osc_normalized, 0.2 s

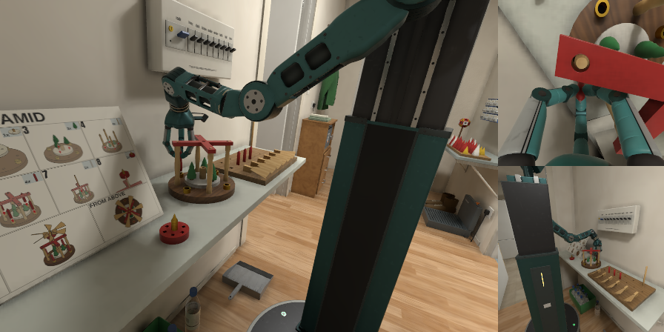R 161 -557 865, 0 0 -100, 65 76 0, 7, tips 0 -12 151, 10 6 150, -10 6 151. Base. Camera 623 119 1112, -74 -59 -32, -65 75 9

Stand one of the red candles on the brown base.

[-0.002, -0.001, -0.045, 0.000, 0.000, 0.000, 0.73, 0.000, 0.000, 0.000, 0.000, 0.000, 0.000, 0.000, 0.000, 0.000, 0.000, 0.000, 0.000]
